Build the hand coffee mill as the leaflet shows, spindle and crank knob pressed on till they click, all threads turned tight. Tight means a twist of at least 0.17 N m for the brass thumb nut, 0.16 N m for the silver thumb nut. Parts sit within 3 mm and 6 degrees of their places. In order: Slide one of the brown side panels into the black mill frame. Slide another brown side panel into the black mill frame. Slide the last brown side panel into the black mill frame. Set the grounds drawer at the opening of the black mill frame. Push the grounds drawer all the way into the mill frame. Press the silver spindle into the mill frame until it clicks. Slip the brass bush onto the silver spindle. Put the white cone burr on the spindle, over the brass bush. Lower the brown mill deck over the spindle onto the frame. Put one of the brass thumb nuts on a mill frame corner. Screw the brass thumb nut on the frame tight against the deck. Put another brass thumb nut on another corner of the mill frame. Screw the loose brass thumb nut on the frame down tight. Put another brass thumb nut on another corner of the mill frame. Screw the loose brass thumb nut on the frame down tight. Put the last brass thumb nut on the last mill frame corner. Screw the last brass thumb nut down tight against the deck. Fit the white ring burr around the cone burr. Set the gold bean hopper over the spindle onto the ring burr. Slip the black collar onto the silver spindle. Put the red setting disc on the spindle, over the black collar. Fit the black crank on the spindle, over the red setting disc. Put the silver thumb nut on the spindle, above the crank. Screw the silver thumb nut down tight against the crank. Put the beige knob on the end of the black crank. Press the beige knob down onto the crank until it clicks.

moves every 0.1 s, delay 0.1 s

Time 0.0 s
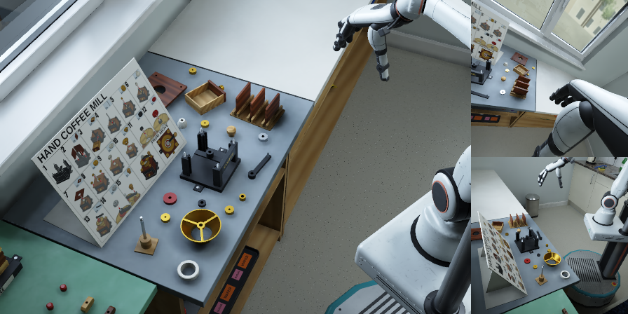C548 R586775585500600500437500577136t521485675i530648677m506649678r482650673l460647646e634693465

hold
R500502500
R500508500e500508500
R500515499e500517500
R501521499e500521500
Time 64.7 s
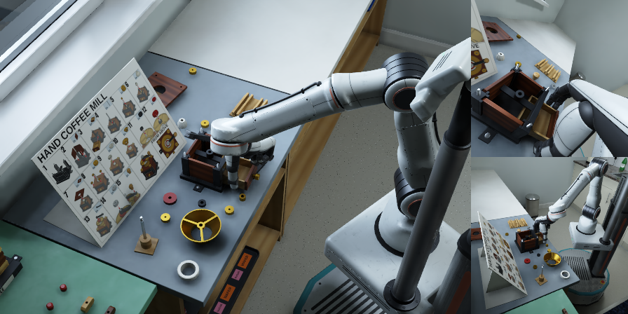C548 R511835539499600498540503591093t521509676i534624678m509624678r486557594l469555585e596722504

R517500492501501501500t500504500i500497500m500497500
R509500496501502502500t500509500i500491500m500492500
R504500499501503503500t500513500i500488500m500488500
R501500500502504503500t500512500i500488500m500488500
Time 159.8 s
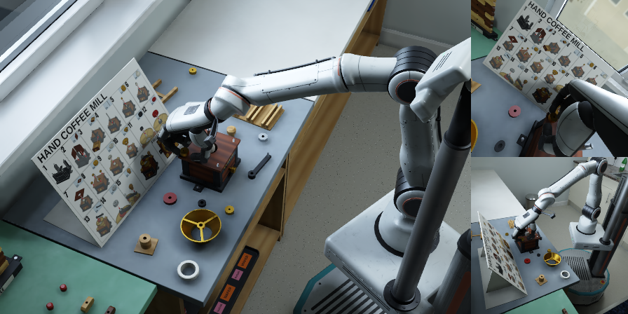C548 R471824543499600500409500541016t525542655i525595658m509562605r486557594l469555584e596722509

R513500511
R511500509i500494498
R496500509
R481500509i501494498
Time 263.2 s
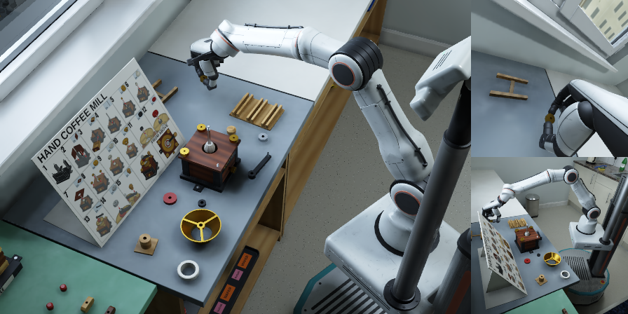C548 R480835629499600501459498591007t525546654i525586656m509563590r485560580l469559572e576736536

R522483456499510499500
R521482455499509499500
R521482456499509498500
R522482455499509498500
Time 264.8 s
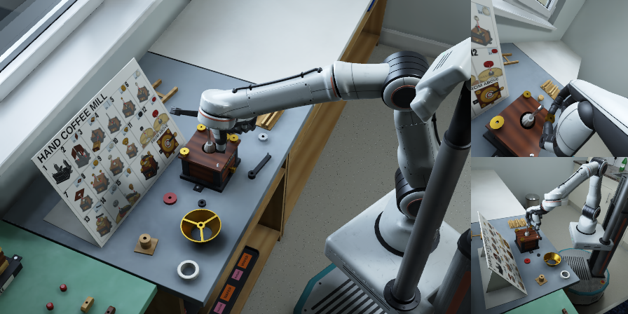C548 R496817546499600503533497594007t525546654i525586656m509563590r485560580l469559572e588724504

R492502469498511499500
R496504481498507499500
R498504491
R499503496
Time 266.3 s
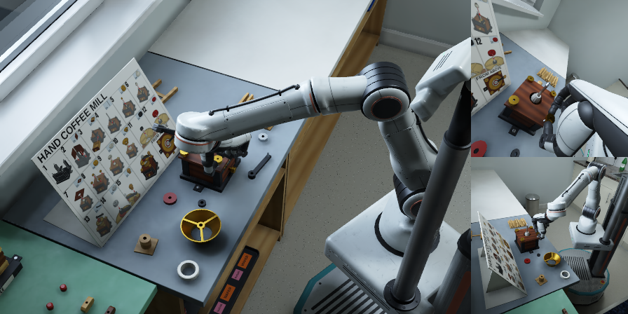C548 R492820534501600502546497589007t525546654i525586656m509563590r485560580l469559572e579728502

R500503501
R501502501
R502501501
R503501501
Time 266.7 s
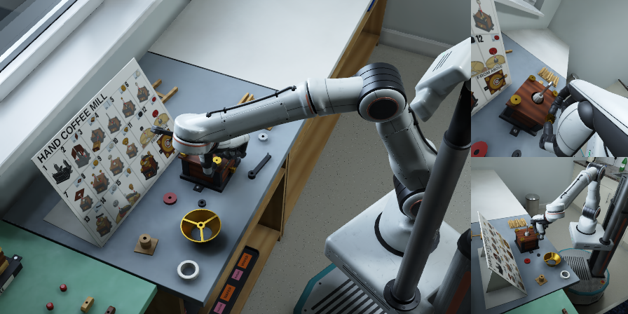C548 R492822534502600502546497589008t524545655i525585656m509564589r486561579l469559572e579728502

R503502501
R502503501
R501502500
hold
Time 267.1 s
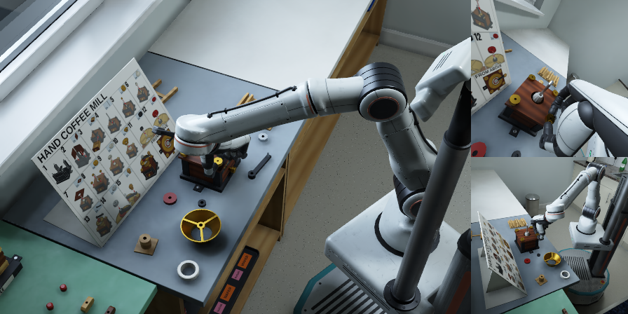C548 R492823535502600502546497589008t524545655i525585656m509564589r486561579l469559572e579728502

R501500500
hold
hold
hold
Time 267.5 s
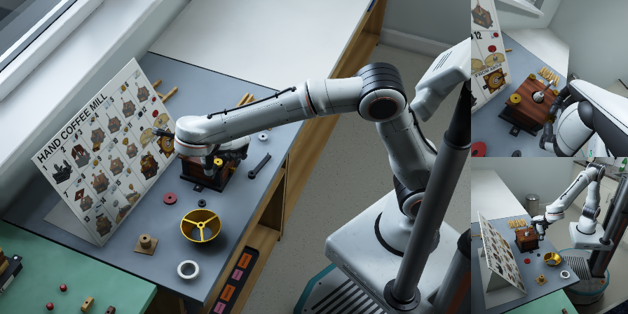C548 R492824534502600502546497589008t524545655i525585656m509564589r486561579l469559572e579728502

R501500500t501511495i502489495m500499502r500499502l501500501
R501501500
R501501500t501504499i501497499m500500501r500500499l500500501
Rt500499501i500501500m500501498l500500499
Rt500498501i500502500m500501498l500500499
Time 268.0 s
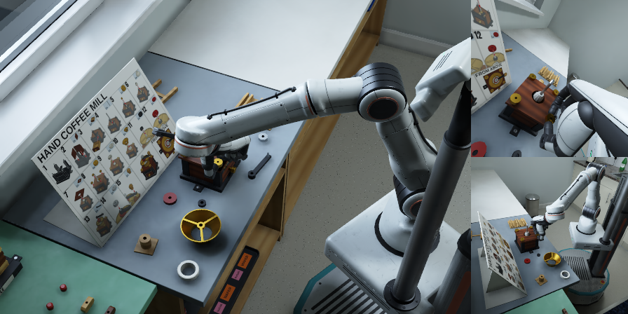C548 R492824534502600502546497589007t524546654i526585656m509564590r486561580l469559573e579728502

Rt500497500i499502500
Rt500497500i499502500
Rt500496500i499504500
Rt500498500i499504500m500499503r500499502l501499502
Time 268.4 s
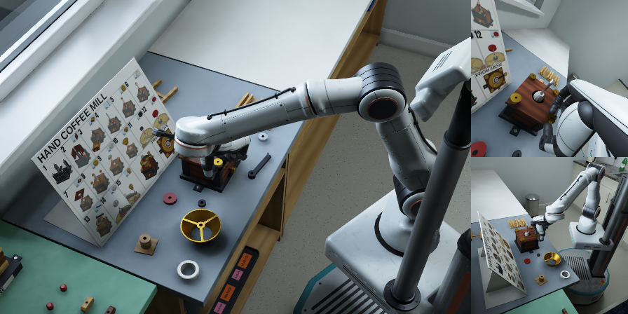C548 R492824534502600502546497589013t524542655i525588656m509564588r486561579l469559572e578728502

Rm500499508r500499505l501498505
Rm500499508r500498505l502496506
R501499500499500501500m500500509r500498509l501498507
R500498500498500502500m499499508r500500506
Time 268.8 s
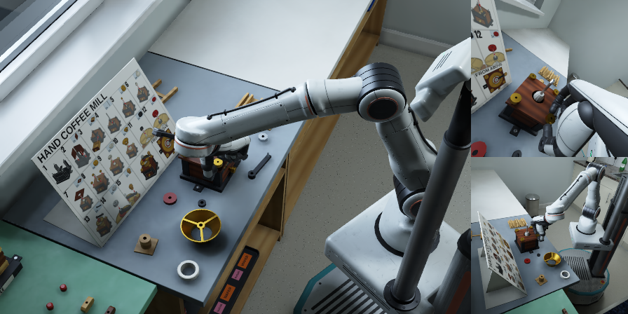C548 R492824534502600502546497589015t524541654i524592656m509563597r486559585l470556578e579728503

R502497501498500502500m499499507r499501505l500501504
R510497502m500500503r500500503l500500503
R516498502m500500502
R508499504r500499502
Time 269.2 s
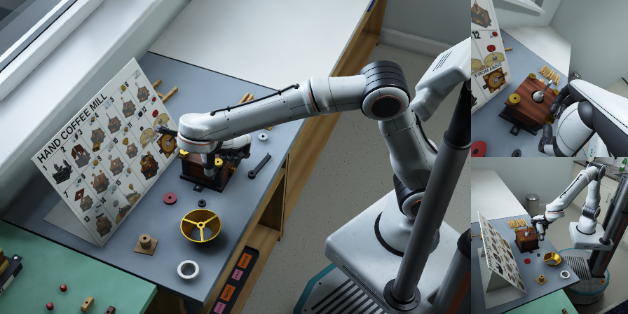C548 R494824535500600500546500589016t524540655i524592657m509562604r486558592l469556584e583726503

R496499506t501502500l501500501
R489499508r500499501
R488500509t503504499
R490500512
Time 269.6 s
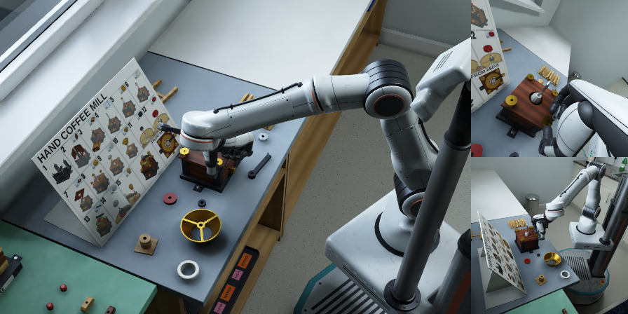C548 R492823537500600500546500589019t522537656i524592657m509562605r486557593l470555585e580727504

R493500511t503506498
R492499496t502506498
R491499480t501505499
R498499480t499501500
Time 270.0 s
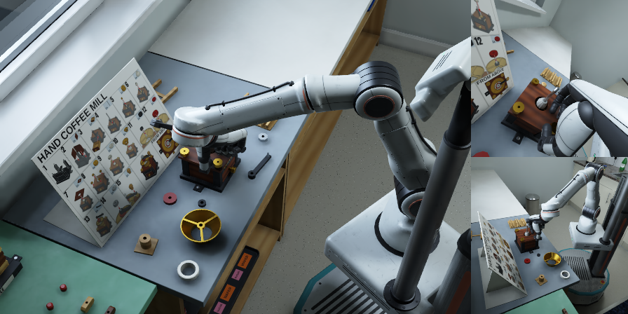C548 R488824537500600500546500589013t526543654i524592657m509562605r486557594l470555585e576729503

R508500489t499498501
R513499493
R513499491t499498500
R511499488
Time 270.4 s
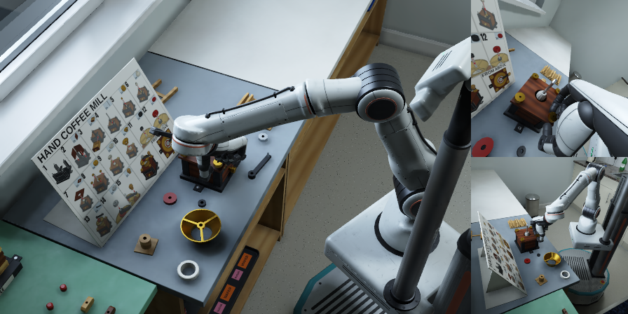C548 R491824532500600500546500589016t525542655i524595657m509562605r486557594l470555585e580728502

R509500490i501496499
R510499505i501495498
R511499520i501495498
R504499520i500498499
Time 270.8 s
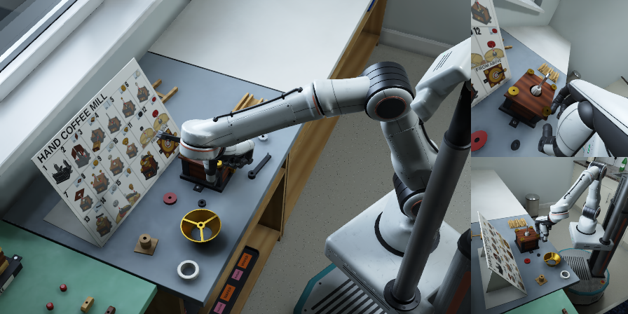C548 R495824532499600500546500589015t524541654i525592656m509562605r486557594l470555585e583726503

R494500511i500500501
R489500508
R489500509t503503500i500501500
R491500512t503505500
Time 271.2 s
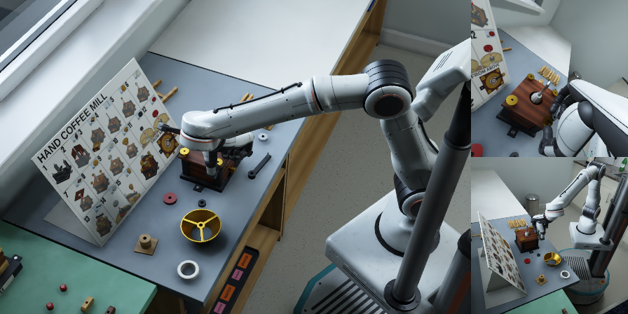C548 R493824536500600500546500589018t522537655i525592657m509562605r486557594l470555585e580727504

R492500511t503506499
R492499495t502507498
R491499480
R498499480t499500500
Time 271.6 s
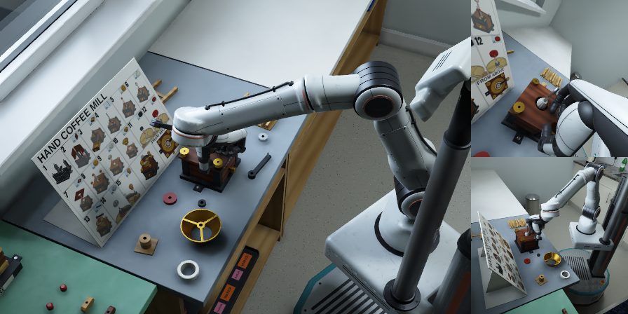C548 R488824537500600500546500589013t526543654i525592656m509562605r486557594l470555585e576729503

R508500489t499498500
R513499493
R513499491
R511499489t499499501i499497500
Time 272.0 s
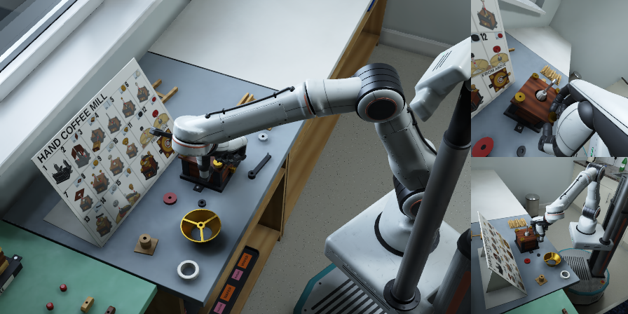C548 R491824532500600500546500589015t525542654i525595657m509562605r486557594l470555585e580728502

R509500490
R510499504i500495499
R511499519i500495499
R504499520i500498499
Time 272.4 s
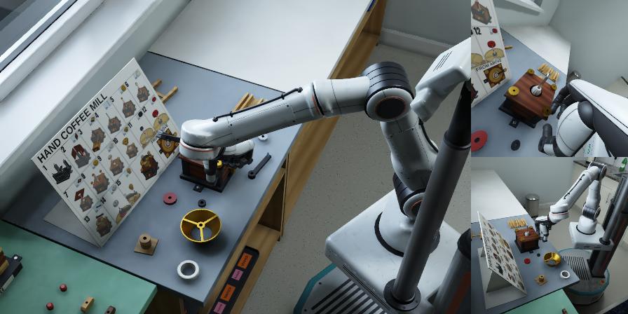C548 R495824532499600500546500589015t524541655i524592657m509562605r486557594l470555585e583726503

R494500512i500500499
R489500508
R489500509t503503499
R491500511t504505498
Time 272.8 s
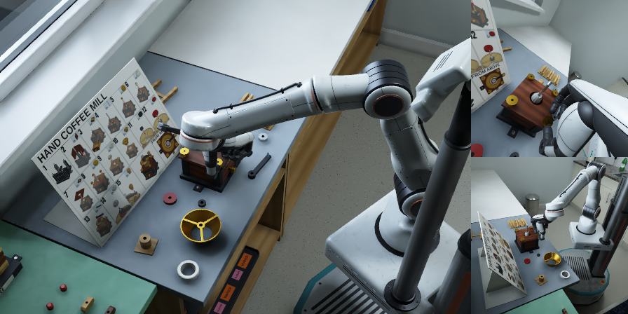C548 R492824536500600500546500589018t522537656i524592656m509562605r486557594l470555585e580728504

R493500510t504506498
R492499496t503506498
R490499481t501505499i500500501
R493499483t499501500
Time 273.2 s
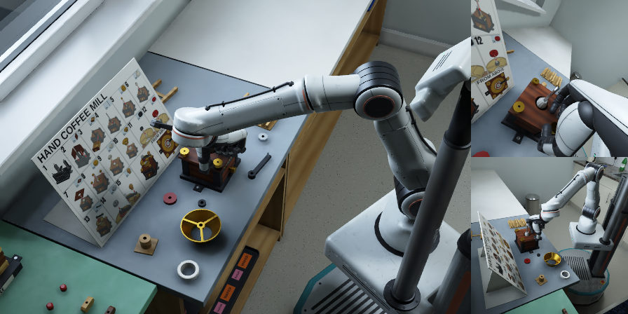C548 R488824537500600500546500589013t526543654i524592656m509562605r486557594l470555585e576729503

R498499493t498498501
hold
hold
R507500498
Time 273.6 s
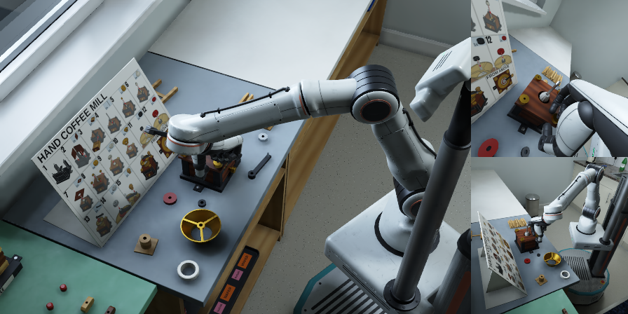C548 R487824534500600500546500589014t525542655i524592657m509562605r486557594l470555585e575730503

R512500496
R513499494
R513499491499500500500i500499499
R511499488
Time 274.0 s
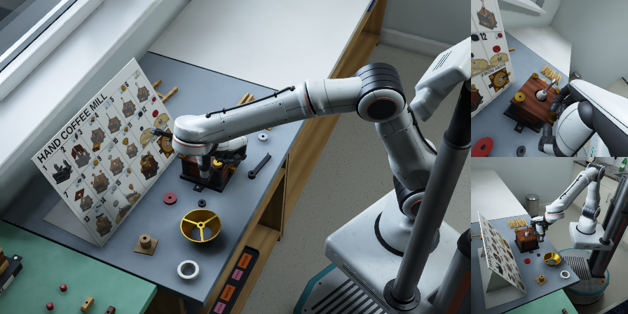C548 R491824532500600500546500589016t524541655i524595658m509562605r486557594l470555585e580727502

R509499489i500496498
R510500504
R510500520i500495498
R504499520i500498500
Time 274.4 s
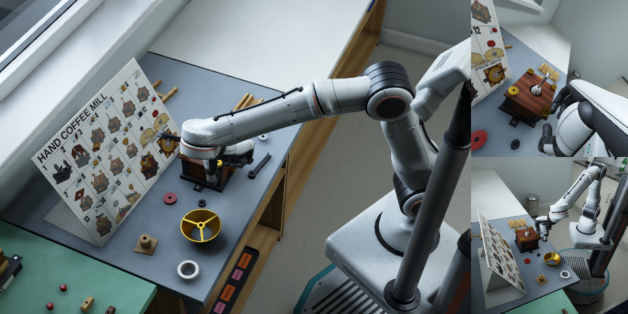C548 R495824532500600499546501589015t524541655i524592656m509562605r486557594l470555585e583726503

R494499511i500500501
R489499508
R488499510
R491500512t504505499
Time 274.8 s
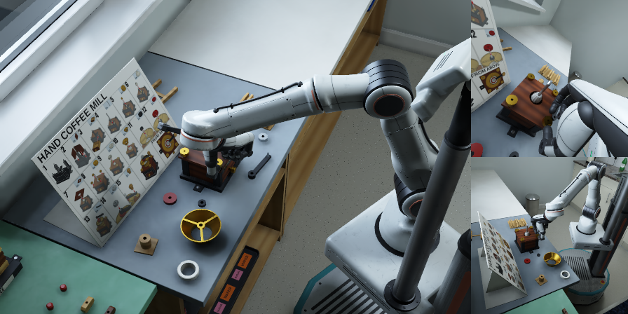C548 R493824536500600499546501589019t522537656i525592657m509562605r486557594l470555585e580727504

R493500510t503506498
R492499495t502507498
R491499480t501506498
R498499480t500501500
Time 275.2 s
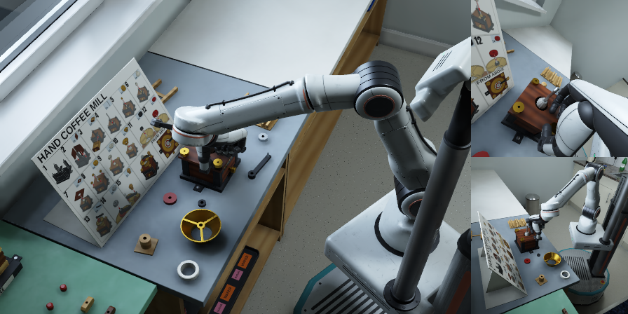C548 R488824537500600499546501589013t526543654i525592657m509562605r486557594l470555585e576729503

R508500489t499498501
R513499493
R513500491t499498500i500499499
R511500488t499499500
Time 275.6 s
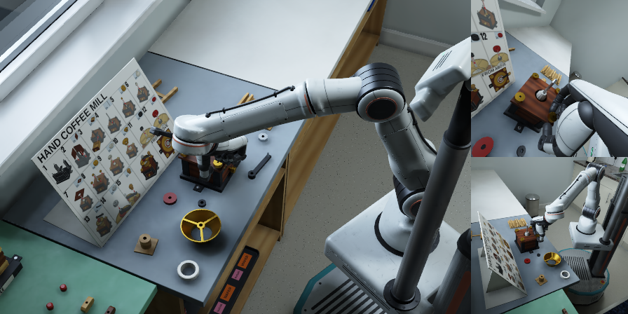C548 R491824532500600499546501589015t525542655i524595658m509562605r486557594l470555585e580728502

R509499490i500496498
R510499505i500495498
R511500520i500495498
R504499520i500498500
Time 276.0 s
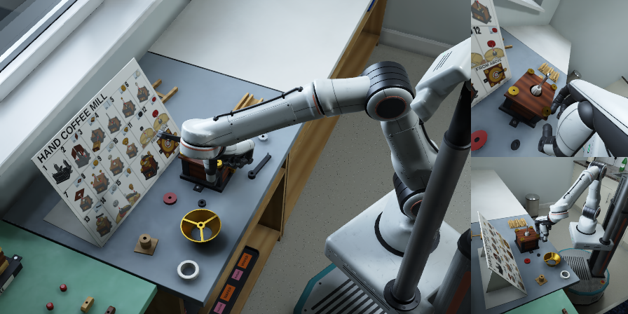C548 R495824532500600499546501589015t524541655i524592656m509562605r486557594l470555585e583726503

R494499511i500500501
R489499508
R489499509t503504499
R491500511
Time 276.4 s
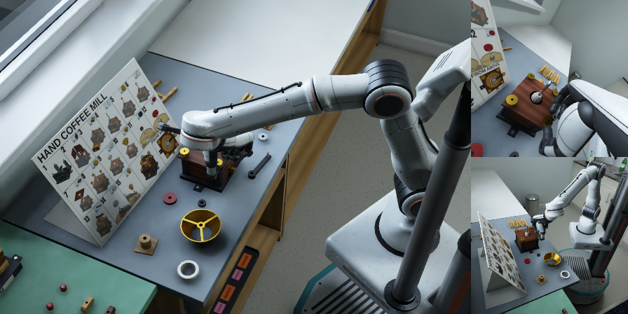C548 R493824536500600499546501589019t522537656i525592657m509562605r486557594l470555585e580727504

R493500510t503507498
R492499496t502507498
R491499481
R498499480t500501500
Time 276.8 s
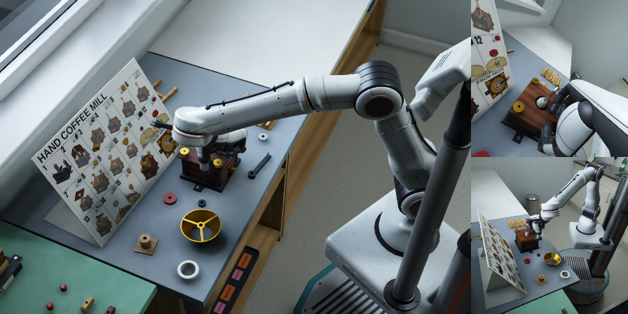C548 R488824537500600499546501589013t526543654i525592657m509562605r486557594l470555585e576729503

R508500488t499498501
R513499493
R513499491t499498500
R511499488
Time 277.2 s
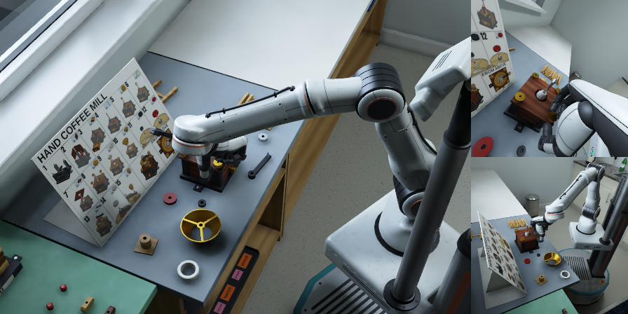C548 R491824532500600499546501589015t525542655i524595658m509562605r486557594l470555585e580727502

R509500490i500496498
R510500505i500495498
R511500520
R504499520
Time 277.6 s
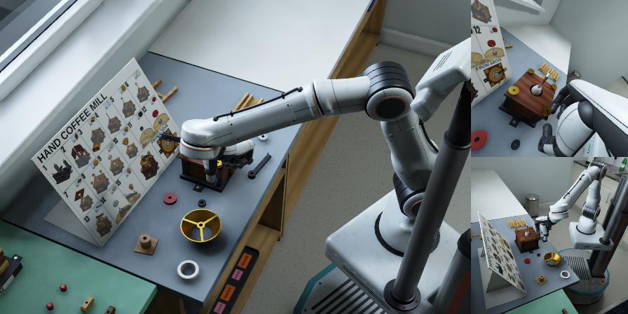C548 R495824532500600499546501589015t524541654i524592656m509562605r486557594l470555585e583726503

R494499512i500500501
R489499508i500501500
R489499509
R491499511t503505499
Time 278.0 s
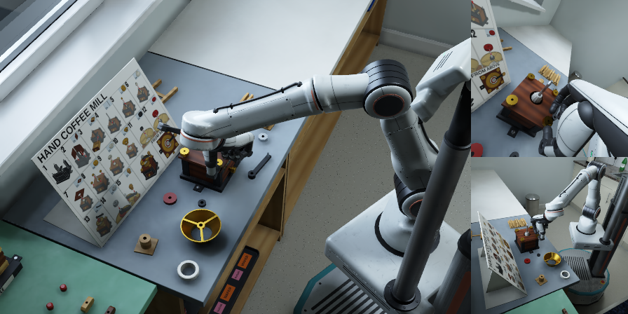C548 R493824536500600499546501589019t522537655i524593657m509562605r486557594l470555585e580727504

R493500510t503506499
R492500496t502507499
R490499481t501506499
R493498482t500501499
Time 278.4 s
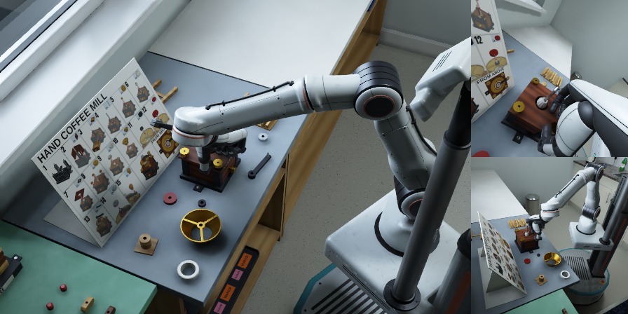C548 R488824537500600499546501589013t526543655i524593656m509562605r486557594l470555585e576729503

Rt499498500
hold
hold
R506500497
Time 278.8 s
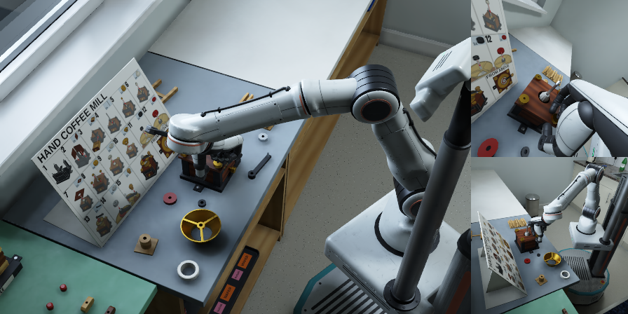C548 R487824534500600499546501589014t525542654i524593656m509562605r486557594l470555585e576730503

R511500495
R513499493501500500500i500499500
R513499491
R511499488
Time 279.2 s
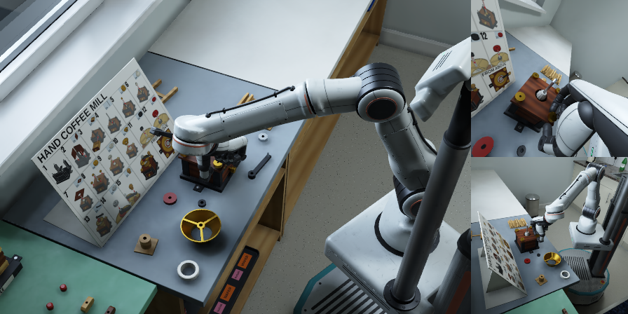C548 R491824532500600500546500589016t525541654i524595657m509562605r486557594l470555585e580728502

R509500490i500496499
R510500504i500495499
R511499520i500495499
R504499520i500498499
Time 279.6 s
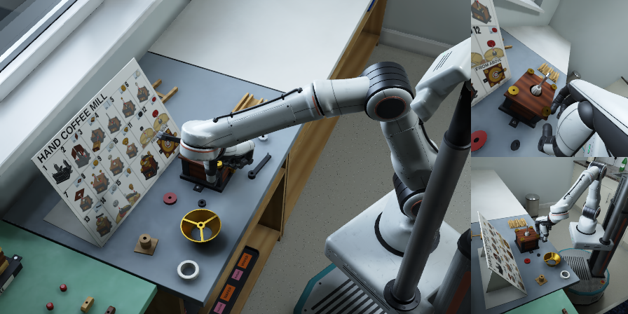C548 R495824532500600500546500589014t525541654i524592657m509562605r486557594l470555585e583726503

R494499511i500501500
R488499508i500501500
R488500509
R491500512t503505499
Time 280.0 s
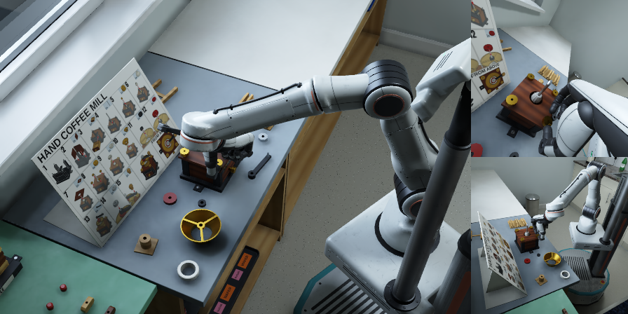C548 R492824536500600500546500589018t522537655i525592656m509562605r486557594l470556585e580728503

R493499510
R492499495t502506498
R491499480t501505499
R498499480t500501500
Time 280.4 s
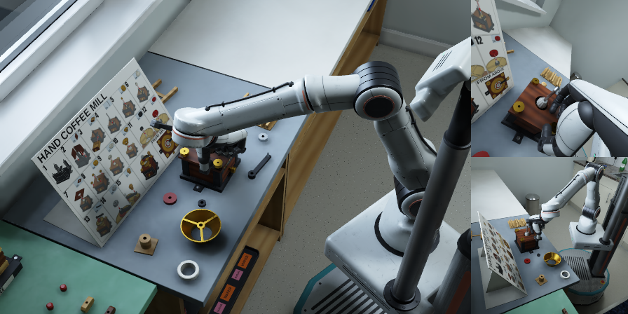C548 R488824537500600500546500589013t525542654i525592656m509562605r486557594l470556585e576729503

R508500489t499499501
R513499494t499498500
R514500491
R511500488
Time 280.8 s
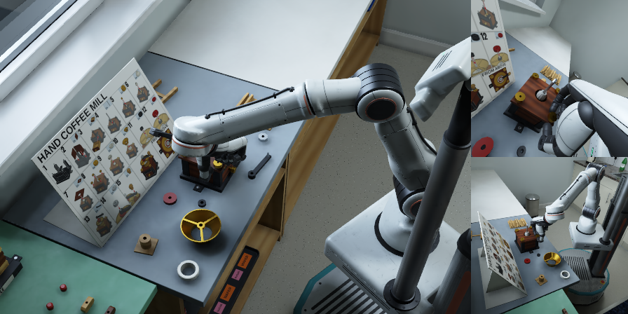C548 R491824532500600500546500589015t525542655i524595657m509562605r486557594l470556585e580728502

R509500490i500496499
R510499505
R511499520i500495498
R504500520i500498499
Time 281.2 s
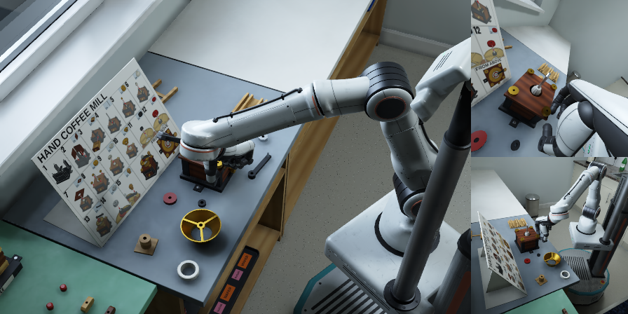C548 R495824532500600500546500589015t525541654i524592657m509562605r486557594l470556585e583726503

R494500511i500500501
R489499508i500501501
R489499509
R491500512t503505499
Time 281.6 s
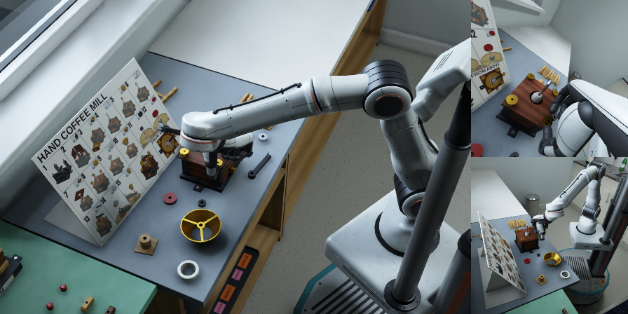C548 R493824536500600500546500589019t522537655i525592657m509562605r486557594l470556585e580728503

R493500511t503506499
R492499495t502507499
R491499480
R498499480t499501500
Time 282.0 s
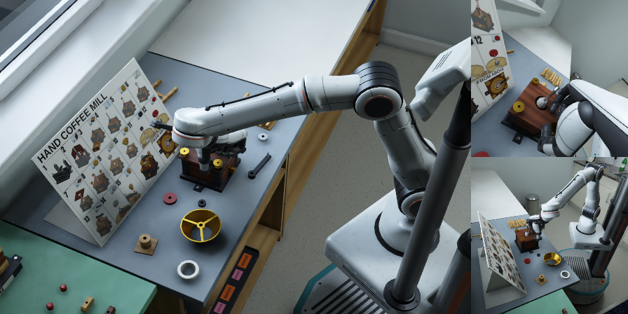C548 R488824537500600500546500589013t526543654i525593657m509562605r486557594l470556585e576729503

R507500489t499498500
R513499494t499498500
R514500491
R511500488
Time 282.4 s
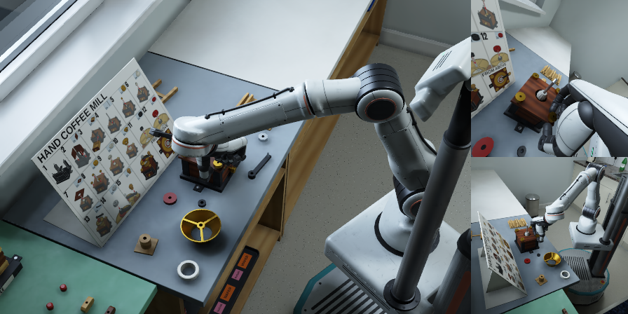C548 R491824532500600500546500589015t525542654i524595657m509562605r486557594l470556585e580728502

R509500490i500496498
R511500504i500495498
R511500519i500495498
R504499520i500498500
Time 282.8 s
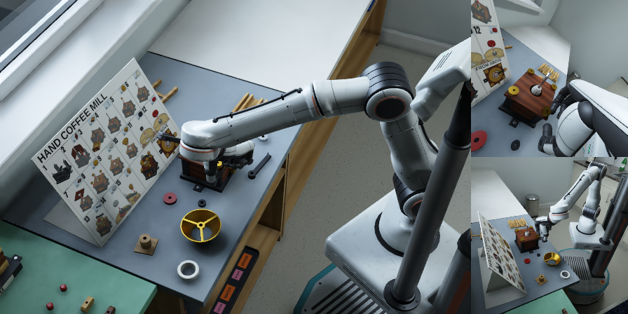C548 R495824532500600500546500589014t525541654i524592656m509562605r486557594l470556585e583726503

R494499512i500500501
R489499508t501501500
R489499509
R491500512t503505499
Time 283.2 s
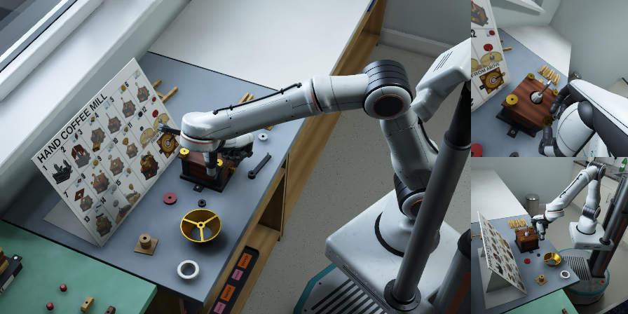C548 R493824536500600500546500589018t522537655i525592657m509562605r486557594l470556585e580728503

R493500511
R491499496t503507498
R490499481t501506498
R493499482t500501500
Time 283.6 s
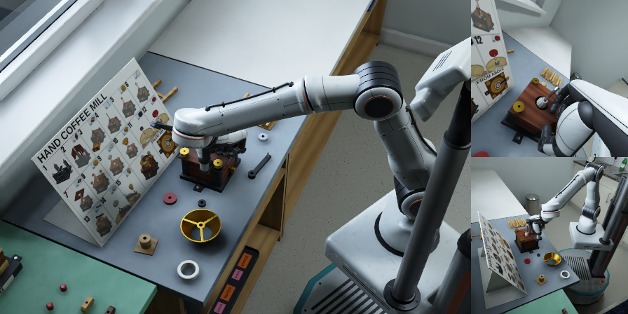C548 R488824537500600500546500589013t526542654i525592657m509562605r486557594l470556585e576729503

Rt499498501
hold
hold
R506499498499500501500
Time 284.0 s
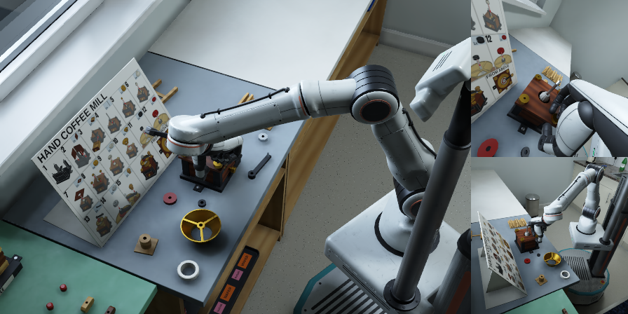C548 R487824534500600500546500589014t525541655i525592657m509562605r486557594l470556585e575730503

R511499495
R513499493
R513500491i500499499
R512500488
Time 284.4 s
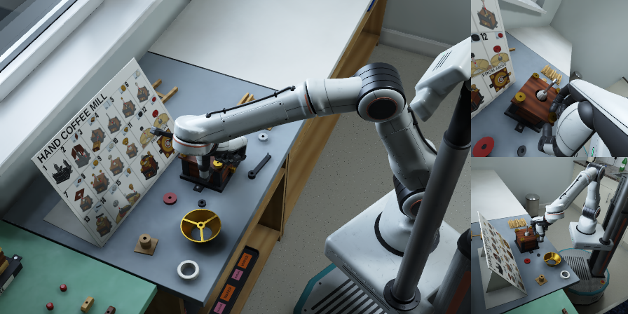C548 R491824532499600500546501589016t525541655i525595658m509562605r486557594l470556585e580727502

R511500488
R511500503i500495499
R511500519
R504500520
